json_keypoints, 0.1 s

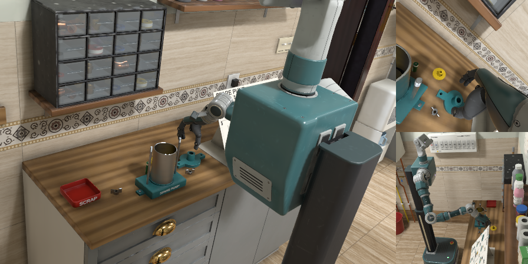R 586 -269 965, 1 -1 -100, 100 0 1, 65, tips 15 7 124, 24 87 126, 6 87 126, -10 40 65, -21 39 59. Base. Camera -349 691 1721, 60 -65 -47, -66 -73 15
{"arm": {"points": [584.2, -267.5, 1085.1, 543.6, -268.7, 964.5, 628.2, -268.4, 965.7], "thumb": [14.8, 7.3, 124.4], "index": [24.2, 87.0, 125.6], "middle": [6.4, 86.7, 125.8], "ring": [-9.6, 40.4, 65.5], "little": [-21.3, 39.1, 59.1]}, "base": [0.0, 0.0, 0.000]}

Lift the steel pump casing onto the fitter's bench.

{"arm": {"points": [568.3, -218.5, 1107.3, 512.2, -219.8, 986.8, 626.8, -219.2, 987.9], "thumb": [14.7, -9.8, 123.9], "index": [23.2, 103.5, 125.1], "middle": [6.4, 103.8, 125.8], "ring": [-9.5, 40.4, 65.3], "little": [-21.1, 38.8, 58.9]}, "base": [0.2, 0.0, 0.000]}
